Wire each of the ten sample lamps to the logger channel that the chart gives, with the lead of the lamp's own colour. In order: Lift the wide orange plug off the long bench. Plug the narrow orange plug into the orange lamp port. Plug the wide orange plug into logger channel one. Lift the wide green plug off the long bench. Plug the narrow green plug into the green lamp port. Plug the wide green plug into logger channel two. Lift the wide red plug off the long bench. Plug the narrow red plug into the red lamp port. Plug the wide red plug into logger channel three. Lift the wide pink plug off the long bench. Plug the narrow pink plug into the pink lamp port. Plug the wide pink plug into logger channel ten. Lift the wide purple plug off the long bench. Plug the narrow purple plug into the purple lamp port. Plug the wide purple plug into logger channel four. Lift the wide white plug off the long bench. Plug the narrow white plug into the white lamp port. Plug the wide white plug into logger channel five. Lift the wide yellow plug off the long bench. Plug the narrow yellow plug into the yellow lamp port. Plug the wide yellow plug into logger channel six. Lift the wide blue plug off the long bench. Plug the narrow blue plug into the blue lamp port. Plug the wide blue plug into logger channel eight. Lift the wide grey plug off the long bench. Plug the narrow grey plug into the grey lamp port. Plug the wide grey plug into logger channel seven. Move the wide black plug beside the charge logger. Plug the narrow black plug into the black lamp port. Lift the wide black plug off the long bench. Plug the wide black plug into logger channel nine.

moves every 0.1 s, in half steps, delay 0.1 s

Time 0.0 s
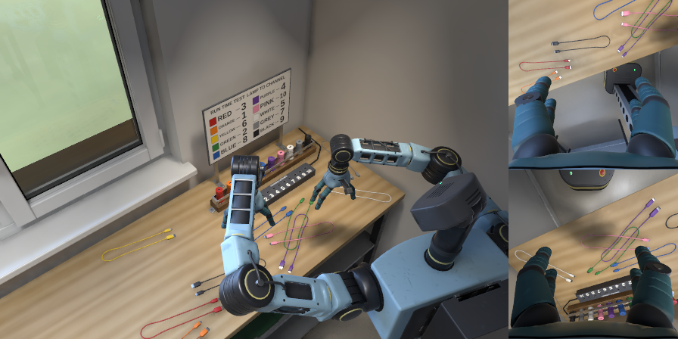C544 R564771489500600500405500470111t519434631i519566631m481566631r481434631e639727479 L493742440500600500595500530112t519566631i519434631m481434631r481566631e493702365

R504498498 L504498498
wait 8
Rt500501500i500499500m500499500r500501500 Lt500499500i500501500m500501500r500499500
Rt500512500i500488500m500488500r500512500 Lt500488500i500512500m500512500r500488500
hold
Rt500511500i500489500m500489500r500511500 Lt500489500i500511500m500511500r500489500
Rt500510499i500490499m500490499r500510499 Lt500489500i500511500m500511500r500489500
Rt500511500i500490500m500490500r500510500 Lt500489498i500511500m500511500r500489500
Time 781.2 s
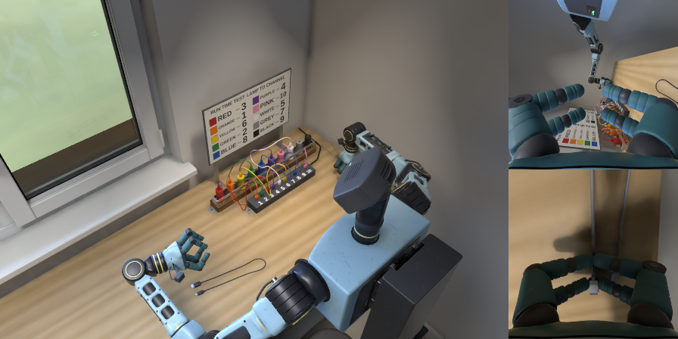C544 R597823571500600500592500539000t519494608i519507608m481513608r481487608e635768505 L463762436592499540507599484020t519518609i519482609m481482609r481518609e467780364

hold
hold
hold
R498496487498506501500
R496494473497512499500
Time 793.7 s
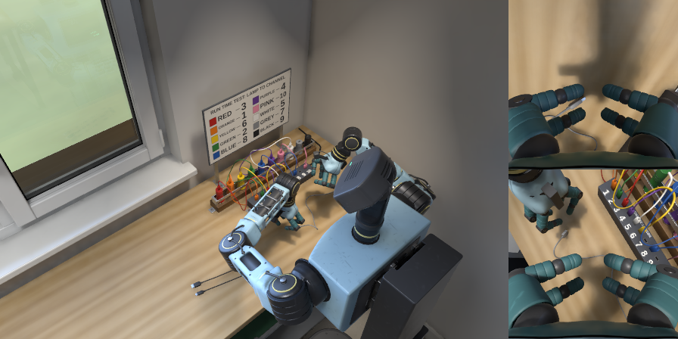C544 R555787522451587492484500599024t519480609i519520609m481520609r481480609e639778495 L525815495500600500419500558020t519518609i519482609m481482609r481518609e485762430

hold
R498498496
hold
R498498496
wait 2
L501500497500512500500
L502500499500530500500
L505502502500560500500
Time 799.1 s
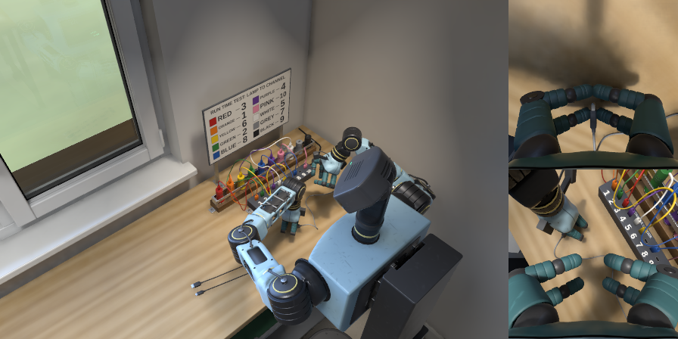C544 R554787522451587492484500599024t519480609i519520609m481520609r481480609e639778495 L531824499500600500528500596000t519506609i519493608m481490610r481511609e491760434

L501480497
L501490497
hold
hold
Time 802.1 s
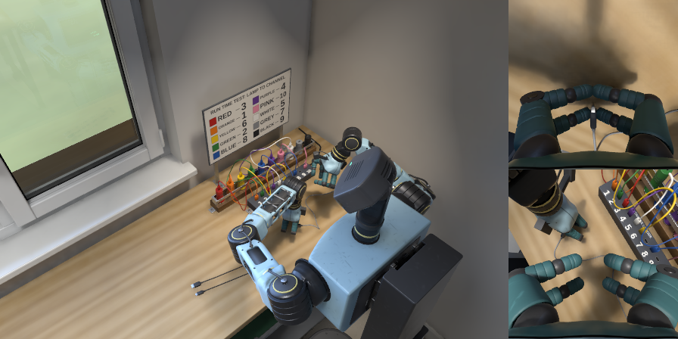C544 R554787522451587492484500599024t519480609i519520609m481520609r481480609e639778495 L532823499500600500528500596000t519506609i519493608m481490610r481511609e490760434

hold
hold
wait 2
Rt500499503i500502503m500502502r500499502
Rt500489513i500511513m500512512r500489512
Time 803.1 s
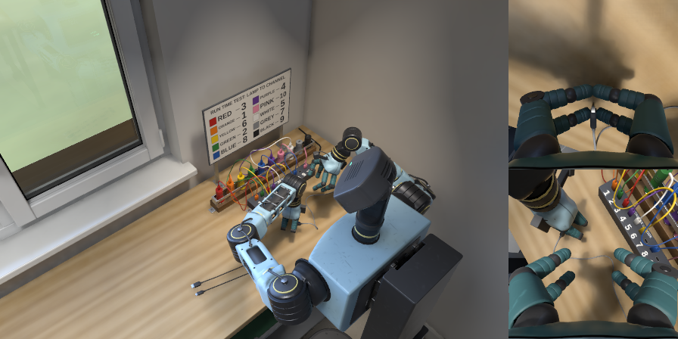C544 R554787522451587492484500599069t519456629i519542628m481542628r481458628e639778495 L531821499500600500528500596000t519506609i519493608m481490610r481511609e490759434

Ri500512499m500512499r500488499
Ri500505499m500505499r500495499
Rt500499500
Rt500512500i500489500m500488500r500512500
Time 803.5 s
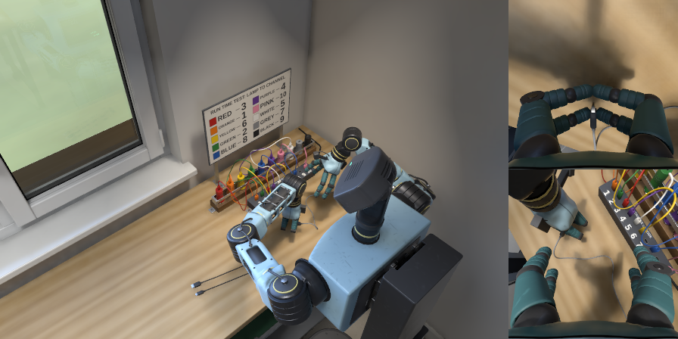C544 R554787522451587492484500599111t519434631i519565631m481565631r481435631e639778495 L531821499500600500528500596000t519506609i519493608m481490610r481511609e490759434

Rm500488500r500512500
Rt500511500i500489500m500489500r500512500
Rt500510499i500490499m500490499r500510499
Rt500511500i500490500m500489500r500511500
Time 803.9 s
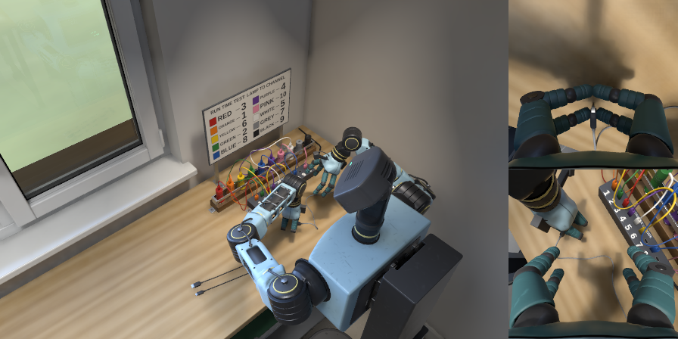C544 R554787522451587492484500599091t519446631i519554632m481554631r481447631e639778495 L531821499500600500528500596000t519506609i519493608m481490610r481511609e490759434

Rt500511500i500489500m500489500r500511500
Rt500512500i500489500m500488500r500512500
Rt500512500i500489500m500489500r500511500
Rt500512500i500489500m500489500r500511500
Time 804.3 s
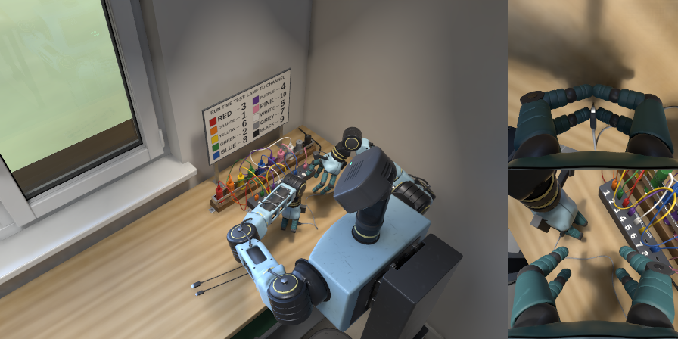C544 R554787522451587492484500599066t519460631i519542631m481541631r481459631e639778495 L531821499500600500528500596000t519506609i519493608m481490610r481511609e490759434

Rt500512500i500489500m500488500r500512500
Rt500512500i500488500m500488500r500512500
Rt500512500i500488500m500488500r500512500
Rt500506500i500487500m500489500r500511500
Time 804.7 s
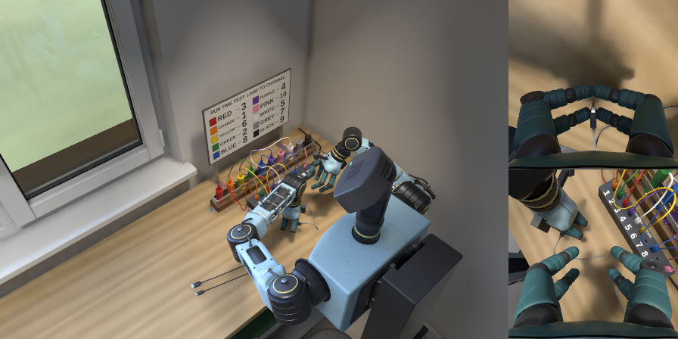C544 R554787522451587492484500599039t519475631i519530632m481528631r481472631e639778495 L531821499500600500528500596000t519506609i519493608m481490610r481511609e490759434

Rt500505500i500494500m500494500r500506500
Ri500494500m500495500r500505500
Rt500505499i500495499m500495499r500505499
Rt500501500i500497500m500498500r500502500
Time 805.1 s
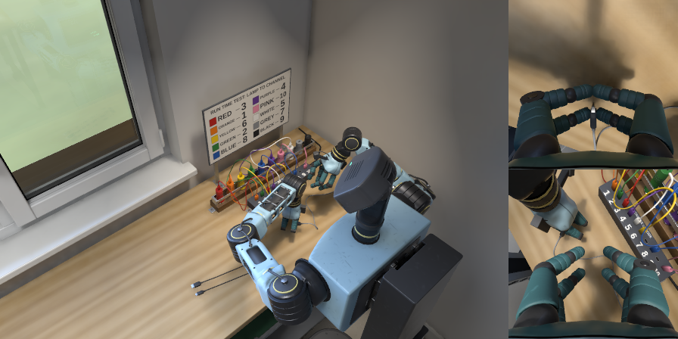C544 R554787522451587492484500599023t519481631i519521632m481520631r481480631e639778495 L531821499500600500528500596000t519506609i519493608m481490610r481511609e490759434

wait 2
Rt500499500 L501498497500496500500
L500496496500494500500
L500494496498486501500
L499492494499478503500
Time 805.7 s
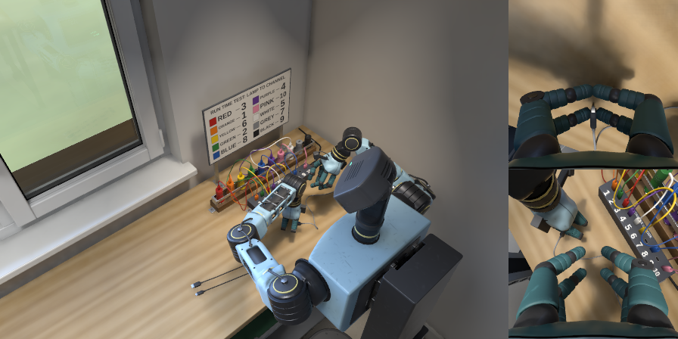C544 R554787522451587492484500599021t519482631i519519632m481519631r481482631e639778495 L531821499500600500526500596000t519506609i519493608m481490610r481511609e490759434

L498490492497468504500
L498488490497458504500
L498488487495448504500
L500486487494436505500
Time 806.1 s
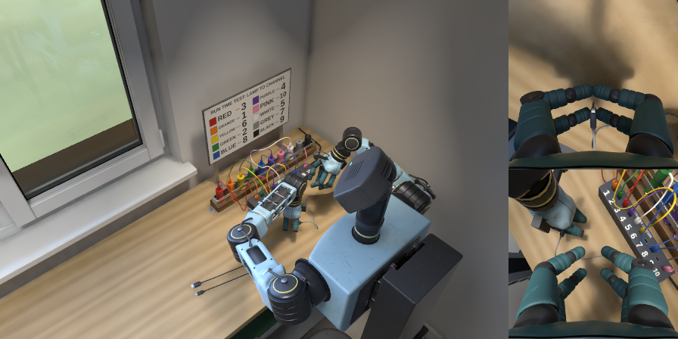C544 R554787522451587492484500599021t519482631i519519632m481519631r481482631e639778495 L531819498499600499512502599000t519506609i519493608m481490610r481511609e490759434

L501484484492424506500
L503482483490414507500e512496507
L505480482490404507500
L509478482489394510500
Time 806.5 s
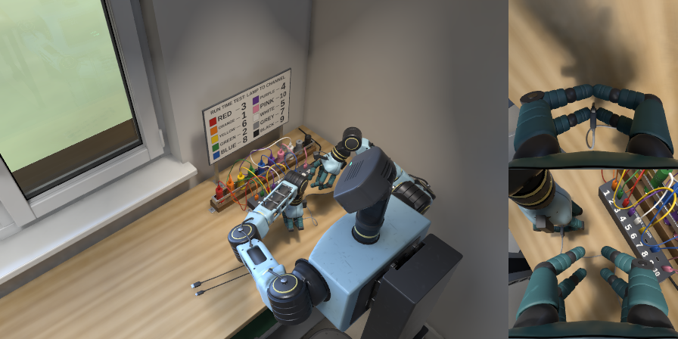C544 R554787522451587492484500599021t519482631i519519632m481519631r481482631e639778495 L531817496497600494474505596000t519506609i519493608m481490610r481511609e491759435

L514476482486382509500
L516474483485374510500
L517470485481370507500e519500507
L519466489480368505500e511488508
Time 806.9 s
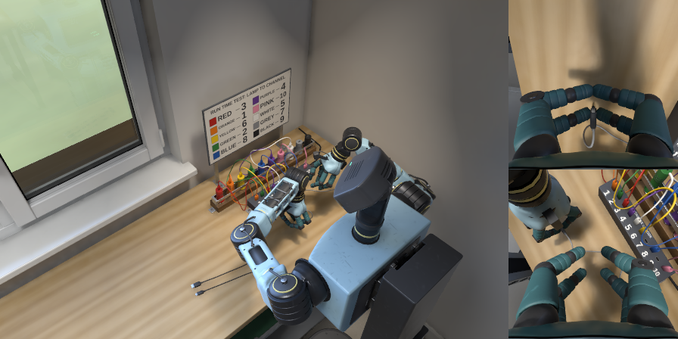C544 R554787522451587492484500599021t519482631i519519632m481519631r481482631e639778495 L533814493499599486423508564000t519506609i519493608m481490610r481511609e493759435

L521462492478372500500e504484509
L520458495474374497500e494476507
L520452500473378490500e490486502
L519448502472382487500e485494496
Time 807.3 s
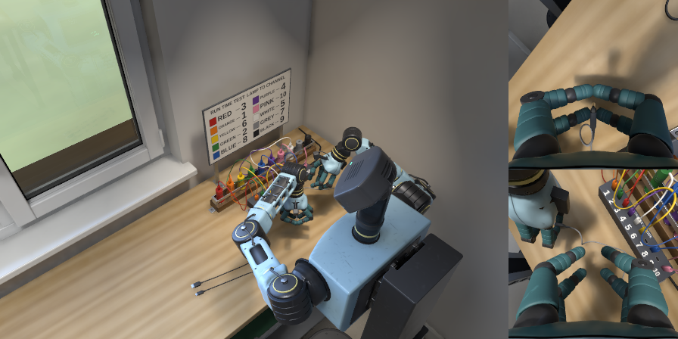C544 R554787522451587492484500599021t519482631i519519632m481519631r481482631e639778494 L537808492511597477401511498000t519506609i519493608m481490610r481511609e494758436

L518444505471386481500e479506488
L517440508471390476500
L511434510473394471500
L510428511475398465500
